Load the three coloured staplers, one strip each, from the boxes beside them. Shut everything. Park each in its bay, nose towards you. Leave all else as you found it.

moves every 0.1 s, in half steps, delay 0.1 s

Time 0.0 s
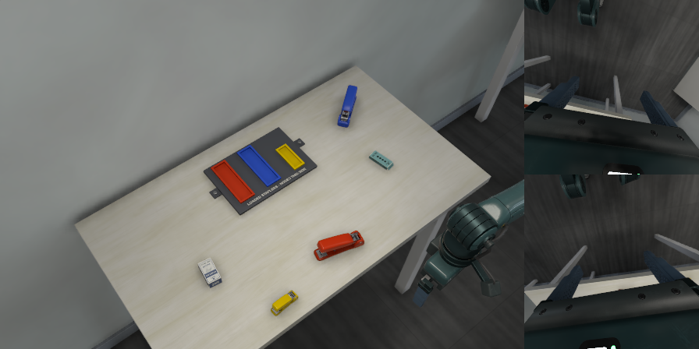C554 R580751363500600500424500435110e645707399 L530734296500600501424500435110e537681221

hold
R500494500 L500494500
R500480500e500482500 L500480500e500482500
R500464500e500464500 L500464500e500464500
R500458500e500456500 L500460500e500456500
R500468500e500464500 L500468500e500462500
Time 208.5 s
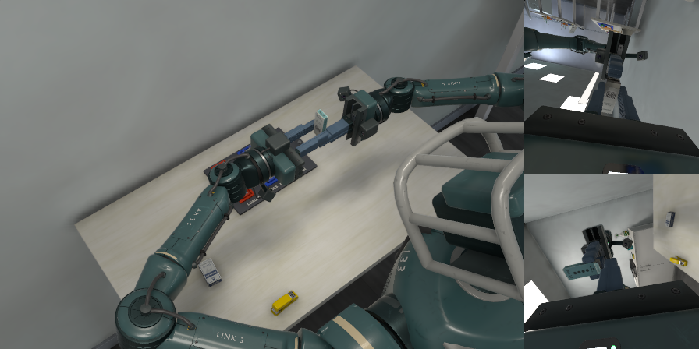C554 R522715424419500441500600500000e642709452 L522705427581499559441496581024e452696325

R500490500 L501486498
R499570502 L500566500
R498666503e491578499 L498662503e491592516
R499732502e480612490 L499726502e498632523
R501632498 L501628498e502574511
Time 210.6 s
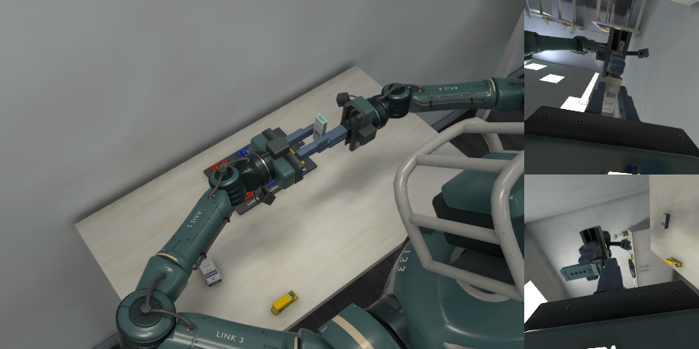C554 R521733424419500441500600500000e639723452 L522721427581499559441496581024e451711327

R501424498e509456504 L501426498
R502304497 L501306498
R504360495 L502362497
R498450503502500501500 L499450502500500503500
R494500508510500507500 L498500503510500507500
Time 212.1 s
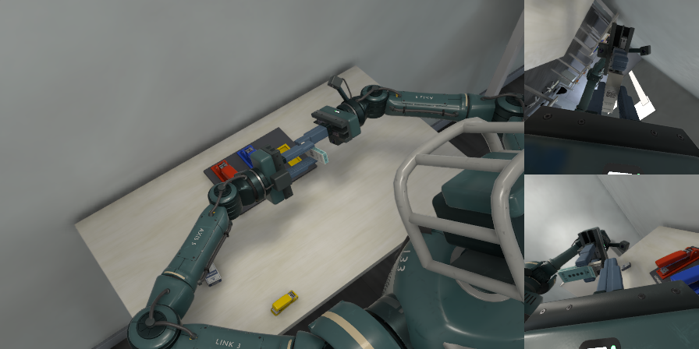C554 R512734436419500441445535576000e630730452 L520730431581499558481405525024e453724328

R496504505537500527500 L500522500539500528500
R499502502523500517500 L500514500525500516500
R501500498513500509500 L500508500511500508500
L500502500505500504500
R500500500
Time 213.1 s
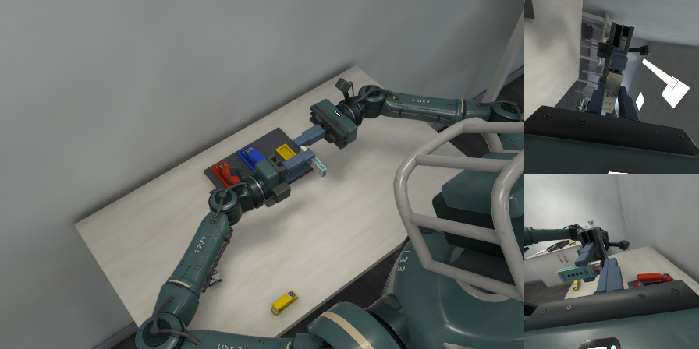C554 R512735437419500441441504581000e630733451 L519734431581500558500400500024e454728327

R506500492
R504500495
hold
hold
R511500518498500499500
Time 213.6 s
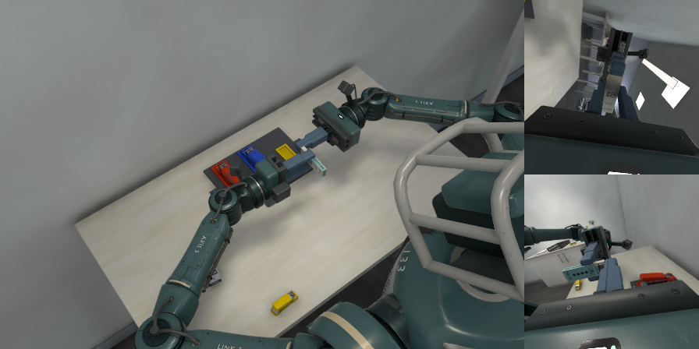C554 R513735435419500441441504581000e631733451 L519734431581500558500400500024e454728327

R524502535492500494500 L500500500502500501500
R544504535474500481500 L500502497512504514500
R559506521456500468500 L498502493526508529500
R566506511447500461500 L495504489536512539500
R570508509441500459500e559470491 L493510485541514545500
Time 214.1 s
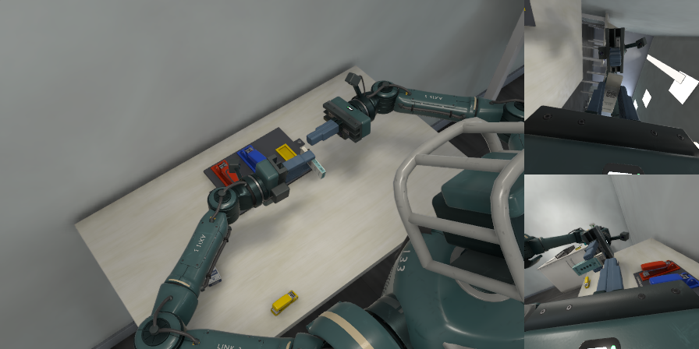C554 R523736442419500441444531577000e641729450 L519735430583504555513402487024e454727327

R570508509439500458500 L491516479542516548500
R571508508440500456500 L489522475539516551500e493474490
R570508506440500456500 L485532469534520552500
R571508508440500456500 L480540463530522554500
R571510508441498459500 L473556456520524557500
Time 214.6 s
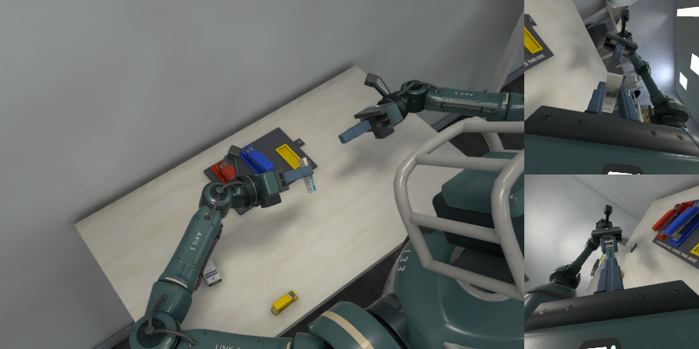C554 R542738444419500442468583545000e655722445 L516741424585525547549427452024e452721325

R568508508442498460500 L469566448512524558500
R561508508447500461500 L466570445505526561500
R551504505455500467500 L467570446502526561500
R530504502474500481500 L468568449502526561500
R512502501490498493500 L469566450502524561500
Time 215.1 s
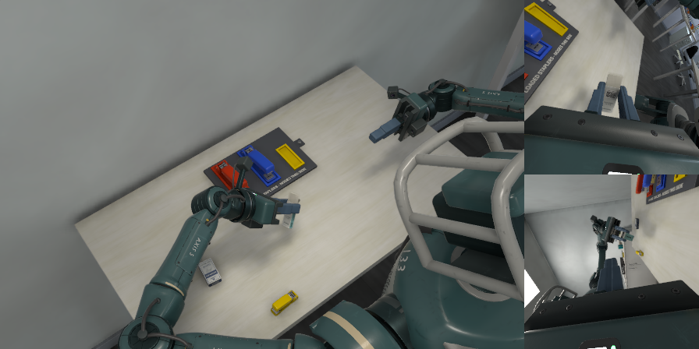C554 R557740446419500441499600502000e664718441 L508758410569565532565464433024e450713321

L470560453505524558500e498466496
L475554459507524555500e500468500
L480544470502520548500
L487536481494514542500
L491528491487508535500
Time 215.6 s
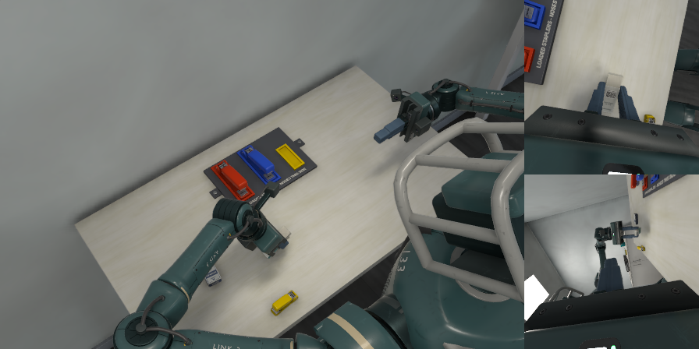C554 R558740446420500441500600500000e664718441 L502772400536590524560497420024e450705322

L497522498482502531500
L497516500482500529500
L498514499482500524500
L498512499486500519500
L500510500488500516500
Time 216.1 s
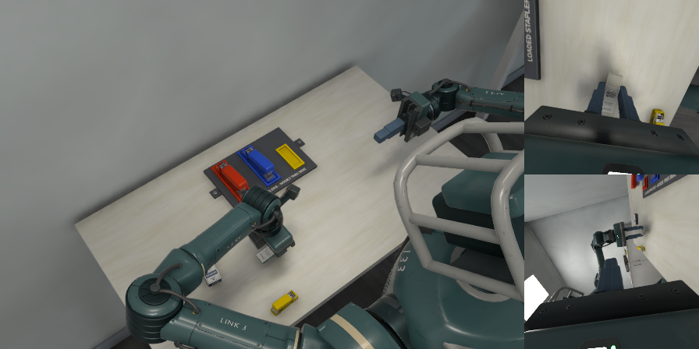C554 R558740446420500441500600500000e664718441 L501777399512599509559500419024e454701336

L500506500492500511500
L500502500495500506500
L500502500498500503500
hold
hold
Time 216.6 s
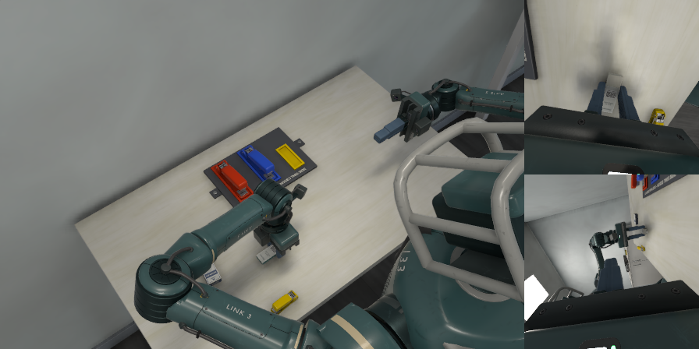C554 R558740446420500441500600500000e664718441 L502778400505600503559500419024e456700341

hold
L499502502494500508500
L497504500488500516500
L499504502486500522500
L500502500486500522500
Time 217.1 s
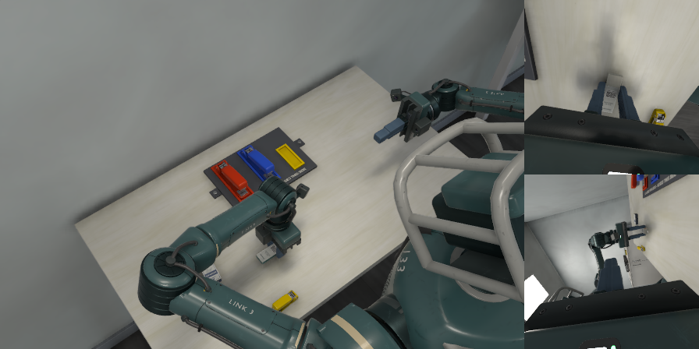C554 R558740446420500441500600500000e664718441 L501779400497600498559500419024e459699347

L500500500485500521500e530484547
L498500499487500518500
L497502498492500511500
L494504495
L490504493
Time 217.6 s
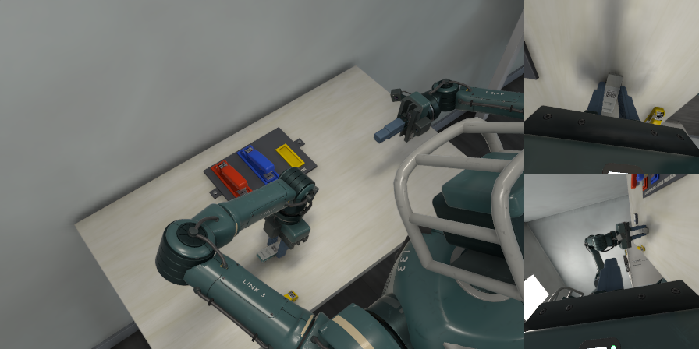C554 R558740446420500441500600500000e664718441 L501779399483598488559500419024e464697354

L487504491
L487502491
L489502492
L492502494
L495502496
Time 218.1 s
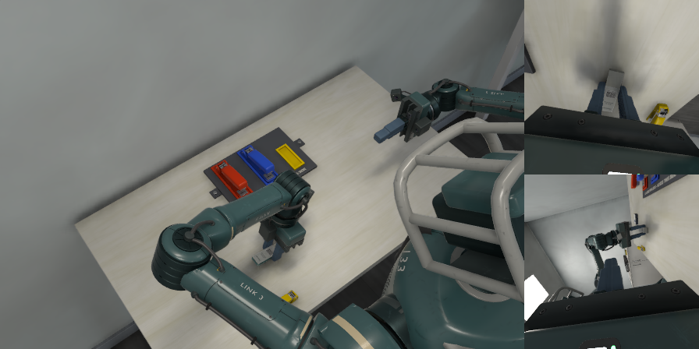C554 R558740446420500441500600500000e664718441 L498779398483598488559500419024e462697352

hold
hold
hold
L497502498
L494502495
L492502494
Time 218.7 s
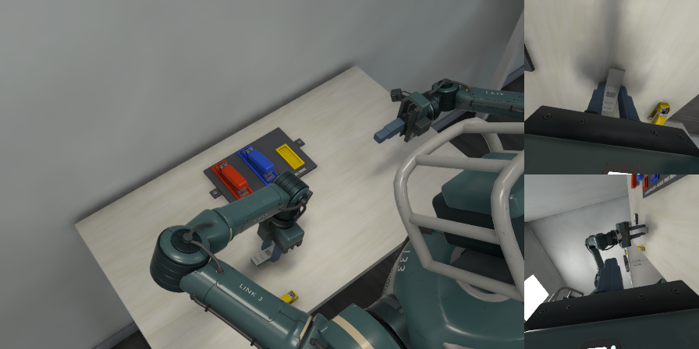C554 R558740446420500441500600500000e664718441 L498780397483598488559500419024e462697351

L492502494
hold
hold
hold
L501500498505500494500
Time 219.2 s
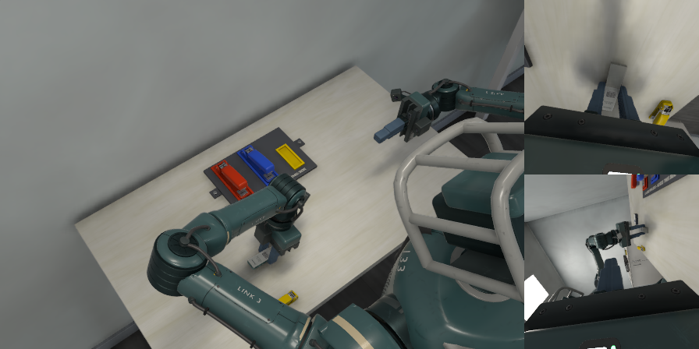C554 R558740446420500441500600500000e664718441 L496780396483598488559500419024e461697350

L501498498509500487500
L500496500512500484500
L500496500511500485500
L492498494507500490500
L485498489505500494500
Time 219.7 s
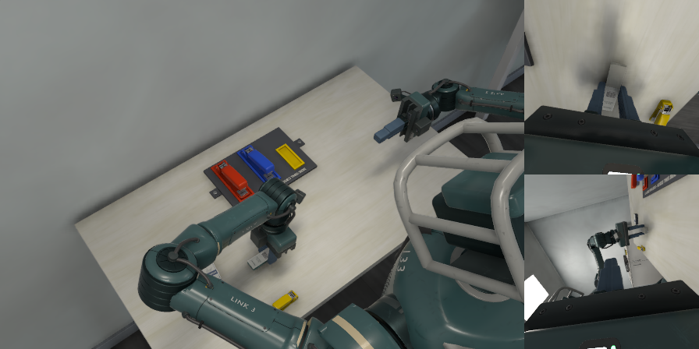C554 R558740446420500441500600500000e664718441 L496779396494600496559500419024e457698341

L481496486504500495500
L482494487504500495500
L484494488504500495500
L485494489502500494500
L490496493502500494500
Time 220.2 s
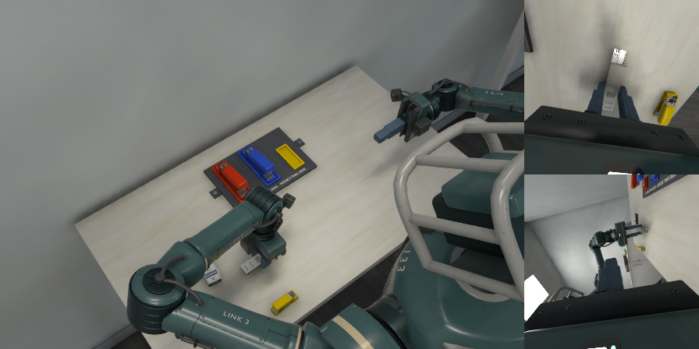C554 R558740446420500441500600500000e664718441 L492778392498600499559500419024e453698333

L495498496
hold
L498500499
hold
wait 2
R500500500500500500532 L498480499503498492500
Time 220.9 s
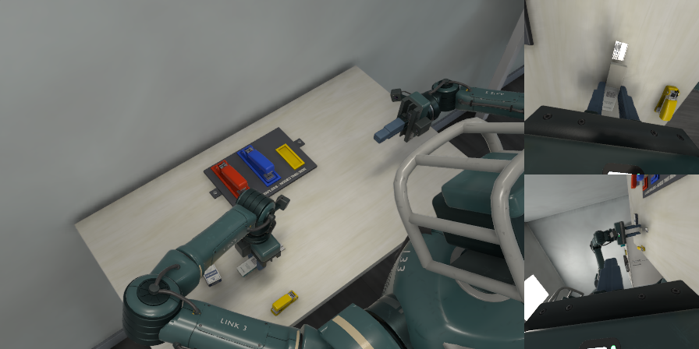C554 R558740446420500441500600500000e664718441 L490778392500600500559500419024e453699331

L499460502505494484500
L508454516492482477500
L524460532476468472500e512490541
L536466546465460467500
L539468548460456463500
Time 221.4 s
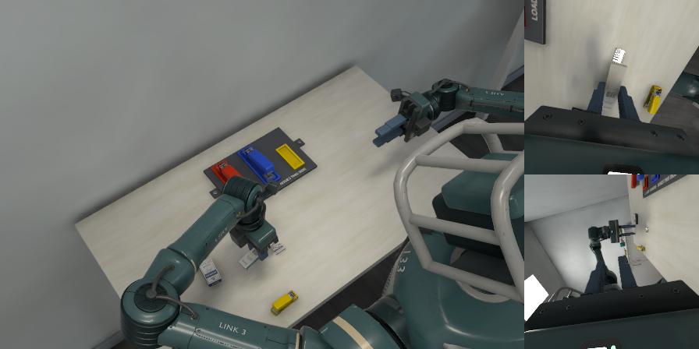C554 R558740446420500441500600500032e664718441 L493768396519598492570481431024e454697335

L541470550464454458500
L541468550469454455500
L539470546475456457500
L534474542481460459500
L527480534488468466500
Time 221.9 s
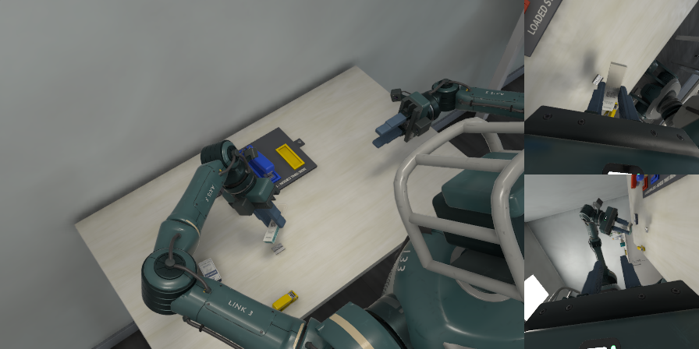C554 R558740446420500441500600500032e664718441 L503760408560578482573438472024e458705346

L521482525491474471500
L525480531494470468500
L529476538495462459500
L527478534496464462500
R497500498 L520480527498470469500
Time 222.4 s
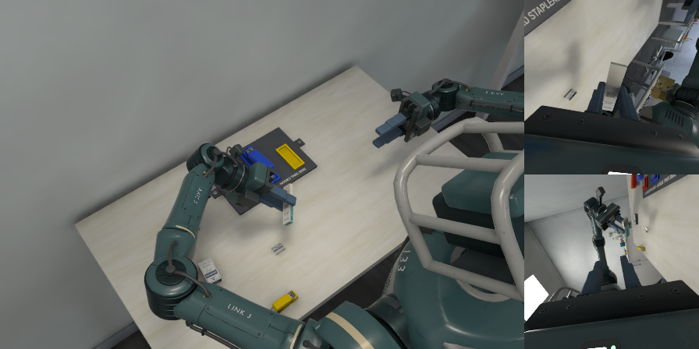C554 R558740446420500441500600500032e664718441 L510755417585553499553415496024e457713344

R482504487 L522480528501472468500
R464508474 L526478532506466462500
R445512460 L532474538509458457500e491544461
R434514452500502500500e467514518 L532468541511454454500
R429514445e460514520 L527472534512460459500
